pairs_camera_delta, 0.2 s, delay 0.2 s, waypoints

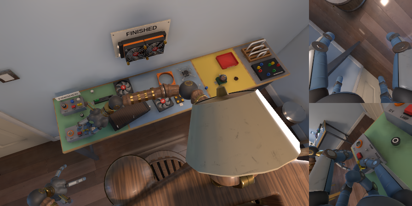R -421 162 1116, -73 58 36, 53 15 83, 0, tips 0 -45 179, 10 1 178, 0 -26 113, -13 1 180. L -563 521 1170, 6 19 98, 27 94 -20, 195, tips 0 110 179, 110 0 179, 0 -110 179, -110 0 179. Base. Camera 2048, 7 -39 -92

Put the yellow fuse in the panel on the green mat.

R: position x=-1 y=+3 z=+7 rotation rx=-0.1 ry=+0.0 rz=-0.2 index index_x=-21 index_y=+0 index_z=-14 middle middle_x=+0 middle_y=+0 middle_z=+0 ring ring_x=+18 ring_y=+0 ring_z=-10 | L: position x=+0 y=+0 z=+0 rotation rx=+0.1 ry=-0.1 rz=+0.0 | base forward=+0 left=+0 turn_left=+0.0
